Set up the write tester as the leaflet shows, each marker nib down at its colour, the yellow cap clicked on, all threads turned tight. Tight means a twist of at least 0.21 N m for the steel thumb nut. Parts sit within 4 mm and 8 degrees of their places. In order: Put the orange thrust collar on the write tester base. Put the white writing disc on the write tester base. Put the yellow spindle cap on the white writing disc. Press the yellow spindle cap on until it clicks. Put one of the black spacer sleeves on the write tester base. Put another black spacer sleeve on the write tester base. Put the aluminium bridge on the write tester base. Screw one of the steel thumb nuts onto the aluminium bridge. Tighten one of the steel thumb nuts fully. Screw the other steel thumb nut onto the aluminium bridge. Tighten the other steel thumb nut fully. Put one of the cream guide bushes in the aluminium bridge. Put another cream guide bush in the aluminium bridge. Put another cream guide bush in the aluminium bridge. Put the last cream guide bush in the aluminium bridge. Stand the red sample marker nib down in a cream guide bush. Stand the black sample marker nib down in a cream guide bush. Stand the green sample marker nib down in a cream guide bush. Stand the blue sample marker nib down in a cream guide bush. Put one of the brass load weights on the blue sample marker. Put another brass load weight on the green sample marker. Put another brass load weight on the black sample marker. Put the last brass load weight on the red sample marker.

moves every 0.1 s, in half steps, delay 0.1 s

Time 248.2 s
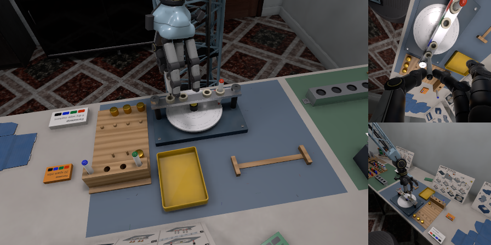C550 R483602385484598485557496418010t500482676i530595676m500515678r470595676e514438454

R499504502497500503500
R499510504495500506500
R501518504497500505500
R500524500
R498528501
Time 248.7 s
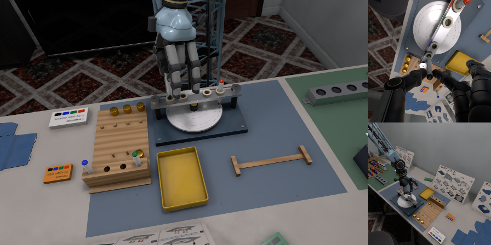C550 R483606385482597483557496418010t500482676i530595676m500515678r470595676e517439451

R500528500
R500520500
R500510500
R501506502
R501508502
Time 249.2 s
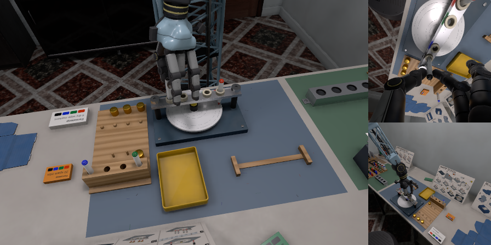C550 R483611385482597483556496418010t500482676i530595676m500515678r470595676e517442446

hold
hold
hold
R502512499
R502528499
